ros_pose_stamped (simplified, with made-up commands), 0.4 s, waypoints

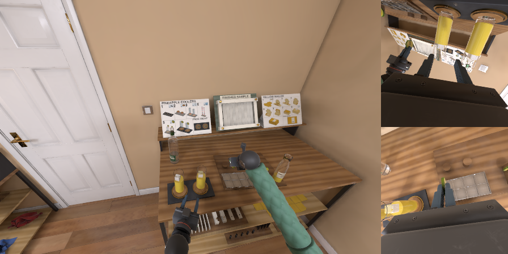R 629 -410 210, 63 -12 -77, -17 -99 1, 6. L 500 -112 151, 87 -48 -14, 48 88 0, 50. Base. Camera 143 -25 802, 84 -19 -51, -22 -97 0
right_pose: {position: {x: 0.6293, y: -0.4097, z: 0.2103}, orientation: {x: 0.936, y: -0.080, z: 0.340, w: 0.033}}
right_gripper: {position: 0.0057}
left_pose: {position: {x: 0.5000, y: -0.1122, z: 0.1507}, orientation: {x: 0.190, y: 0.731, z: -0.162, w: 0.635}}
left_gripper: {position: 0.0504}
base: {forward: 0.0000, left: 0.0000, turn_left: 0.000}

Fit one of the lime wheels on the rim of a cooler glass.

right_pose: {position: {x: 0.6425, y: -0.3179, z: 0.2421}, orientation: {x: 0.929, y: 0.139, z: 0.338, w: -0.051}}
right_gripper: {position: 0.0000}
left_pose: {position: {x: 0.5000, y: -0.1120, z: 0.1507}, orientation: {x: 0.190, y: 0.731, z: -0.162, w: 0.635}}
